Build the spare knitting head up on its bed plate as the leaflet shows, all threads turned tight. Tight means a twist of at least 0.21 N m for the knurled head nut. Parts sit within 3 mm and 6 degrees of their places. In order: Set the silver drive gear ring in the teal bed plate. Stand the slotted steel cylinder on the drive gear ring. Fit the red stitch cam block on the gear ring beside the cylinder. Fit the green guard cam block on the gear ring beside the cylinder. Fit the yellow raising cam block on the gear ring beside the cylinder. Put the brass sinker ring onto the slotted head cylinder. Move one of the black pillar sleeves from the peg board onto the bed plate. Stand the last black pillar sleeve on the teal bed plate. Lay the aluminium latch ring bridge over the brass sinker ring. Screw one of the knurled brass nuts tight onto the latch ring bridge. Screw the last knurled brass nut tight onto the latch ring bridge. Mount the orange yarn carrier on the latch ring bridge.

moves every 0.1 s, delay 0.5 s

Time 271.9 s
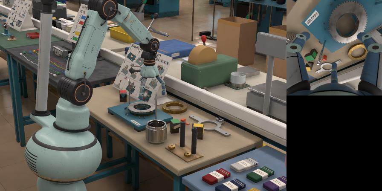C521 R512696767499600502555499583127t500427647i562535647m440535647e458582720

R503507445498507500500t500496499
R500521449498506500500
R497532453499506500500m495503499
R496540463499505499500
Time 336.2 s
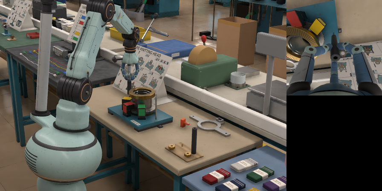C521 R484698811496600502508498600014t500486645i515508645m488507645e457590741

R501507500
hold
Rt501525484i465482470m530484477
Rt501525484
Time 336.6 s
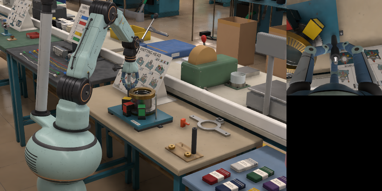C521 R484708811496600502508498600014t500486645i515507645m488507644e459593745

Rt501519489i472485480m523488484
Rt500507497i489494495m509495496
Rt500499500i501500500m499500500
Rt500497500i502501500m497501500
Rt500495500i503502500m496502500
Rt500491500i505504500m492505501
Rt500492501i506505500
Ri503503500m494503501
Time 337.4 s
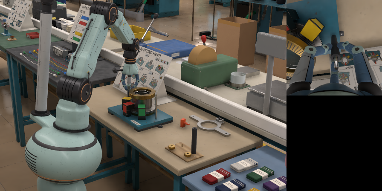C521 R484709811496600503508498600016t500485645i516508646m488508645e459593746

Rt500498501m497501501
hold
Ri500500501
hold
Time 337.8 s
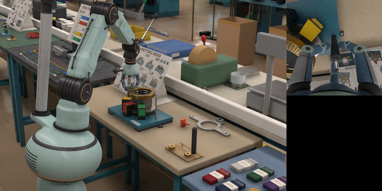C521 R484709811496600502508498600033t500475646i522512646m480512646e459594746

hold
R500488500
R500475500
R499465500
R500460499t500495500i504503500m495503500
R504462493
R509470483
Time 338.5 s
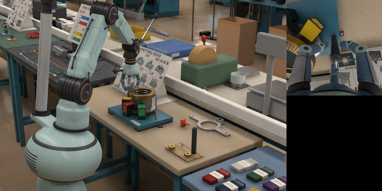C521 R484709811496600502508498600036t500474646i523513647m478513646e458593745

R518481469
R525489456499499500500
R528494450
R529497448499499499500
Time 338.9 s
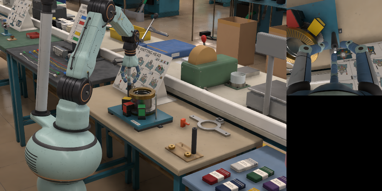C521 R484691810497600503508498600043t500471647i525515647m475515646e455587738

R529499449499499499500
R530500448499499499500
R530501447
R529502448499499499500
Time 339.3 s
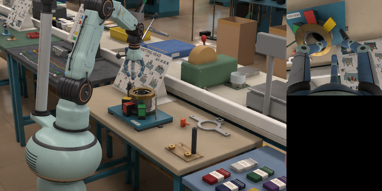C521 R494685792496600502507498600046t500469646i527516647m473516646e454582726

R529503449
R530504448498499499500
R530505447
R530506448499499499500
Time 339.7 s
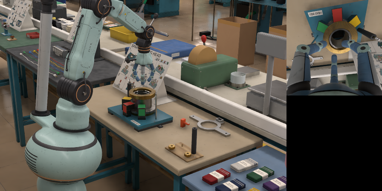C521 R507685770497600503506498600046t500469646i527516647m473516647e453579717

R530507448499499499500
R530507447
R530508448498499499500
R530508448
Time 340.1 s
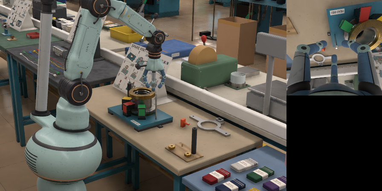C521 R519686750498600502505498600046t500469646i527516647m473516646e455579713

R530509447499499499500
R531510447499499499500
R530510448
R530511448499499499500
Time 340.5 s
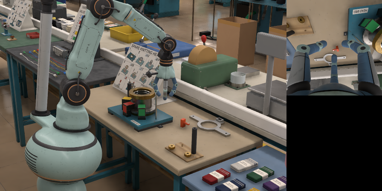C521 R531689727498600502504498600046t500469646i527516647m473516646e461580710

R529512450
R527512453499499499500
R520512464
R513512478
